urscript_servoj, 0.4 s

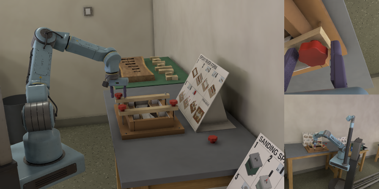R joints -59 51 -70 104 -105 -77 129, 536 135 111, 0 0 -100, -68 73 0, 52. Torso joints 500. Base. Camera -559 -1313 693, 63 71 -31, 74 -67 -5
servoj([-1.0344, 0.8887, -1.2188, 1.8215, -1.8316, -1.3460, 2.2526])
rq_move(72)
set_torso([0.500])
set_base([0.000, 0.000, 0.0000])

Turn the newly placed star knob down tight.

servoj([-0.9988, 0.8274, -1.1609, 1.8621, -1.9117, -1.2686, 1.4754])
set_base([0.000, 0.000, -0.0001])
